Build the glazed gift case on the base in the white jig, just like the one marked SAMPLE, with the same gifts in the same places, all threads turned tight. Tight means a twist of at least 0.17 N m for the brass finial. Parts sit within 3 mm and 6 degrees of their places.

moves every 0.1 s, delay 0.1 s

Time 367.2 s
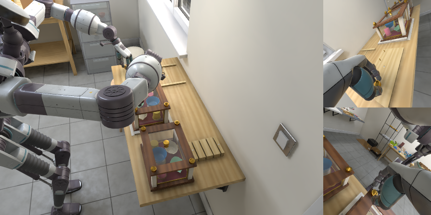C544 R464719481500600500416500445027t521534653i534582654m508581654e461640395 L435752618500600500410500544017t522461653i533425654m509423655e308660646

R500511499500500500500e501503503 L507476460500483500500t500492498i500503499m500505498
R501509500e501504503 L507479460499482500500t500491498
R500506501e500501500 L507481459499480500500i499504499m500506498
Re500499501 L507480459500479500500t500490498i499504499m499507498
L508480455500477500500e529505501
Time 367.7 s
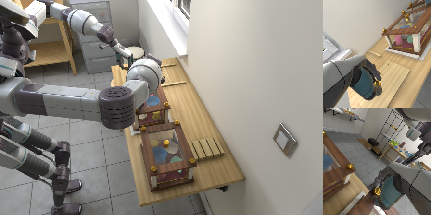C544 R465723480500600500417500445027t521534653i534582654m508581654e461642396 L439740596500600500401500511016t522461653i534426654m509424655e310660646

R500500499 L509479453500475500500
L510478452500474500500
L509480451500474501500
L509481451501475501500e571515489
L509481451501475501500e579514483
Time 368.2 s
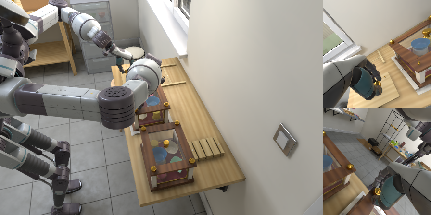C544 R464723480500600500417500445027t521534653i534582654m508581654e461641396 L443729571501600499406500465015t522461653i533426654m508424655e332665645

L509481450501476501500e583514476
L509483449501477501500e585514468
L509484449501479502500e583506462
L509488451501481502500e579489460
L506496463502486502500e560480467
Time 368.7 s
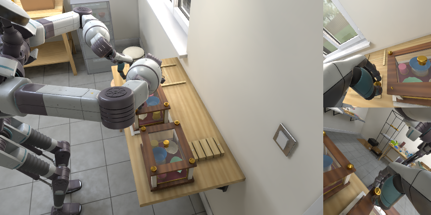C544 R465723480500600500417500445027t521534653i534582654m508581654e461641396 L448719545502600498429500429015t522461653i533426654m508424655e373672632

L503506477502492502500e537482478
L501507490e517489489
L500504497500499501500e506497497
Lt500492497i500503499m500506497e501499500
Lt500494498i500502499m500505497
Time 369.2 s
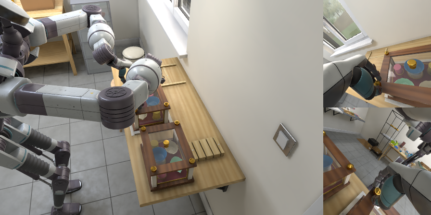C544 R464723480500600500417500445027t521534653i534582654m508581654e461641396 L449720536501600500438501422015t522461653i533426654m508424655e391665622

hold
Lm500505498
hold
hold
L500501500e501496500
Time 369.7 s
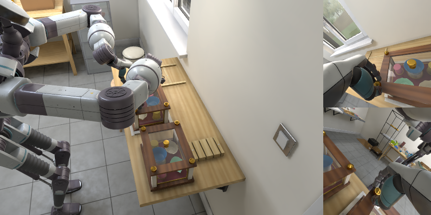C544 R464723480500600500417500445027t521534653i534582654m508581654e461641396 L449720536501600500437501422016t521461653i534426654m509424654e391665621

L501503499e502492500
L501504499e502490501
L501503500e502490500
L500504500e501492501
L500503500e501491501
